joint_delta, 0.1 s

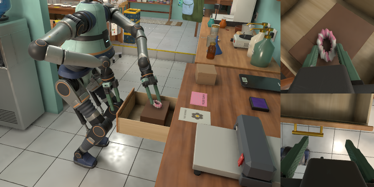R joints -20 84 -6 129 -122 62 -135, 330 -357 110, 25 1 -97, 1 -100 -1, 80. L joints 73 -21 -112 46 61 -33 44, 519 -235 92, 45 -46 -76, -71 -70 1, 39. Torso joints 285. Camera 700 -1313 746, -21 85 -49, 96 26 4

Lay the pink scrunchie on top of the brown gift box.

R500501500500500500500500 L501499499499502496498540
